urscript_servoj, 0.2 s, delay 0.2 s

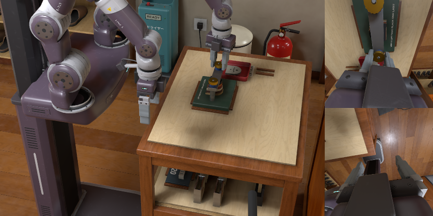R joints -3 -13 29 125 0 40 3, 299 -175 194, -1 0 -100, 0 -100 0, 94. L joints 9 19 30 94 0 37 -115, 439 251 111, -1 -1 -100, -97 26 0, 33. Torso joints 683. Base. Camera 659 -1408 1162, -20 77 -60, 97 25 -1
servoj([-0.0586, -0.2305, 0.5020, 2.1764, -0.0022, 0.6987, 0.0604]) # right
rq_move(0) # right
servoj([0.1655, 0.3379, 0.5270, 1.6387, 0.0064, 0.6441, -2.0050]) # left
rq_move(166) # left
set_torso([0.683])
set_base([0.000, 0.000, 0.0000])

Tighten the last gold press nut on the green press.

servoj([0.1646, 0.3349, 0.5238, 1.6388, 0.0064, 0.6513, -2.0173]) # left
rq_move(130) # left
